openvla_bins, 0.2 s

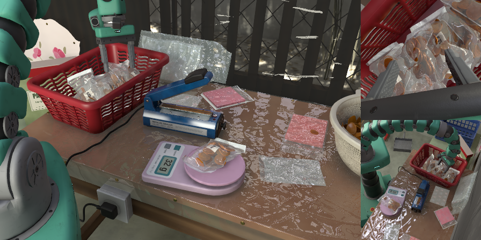R -190 -169 1109, 7 95 31, -87 21 -44, 73. Camera 584, -1 -84 -54

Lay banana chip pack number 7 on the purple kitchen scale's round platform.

122 116 104 140 124 130 186
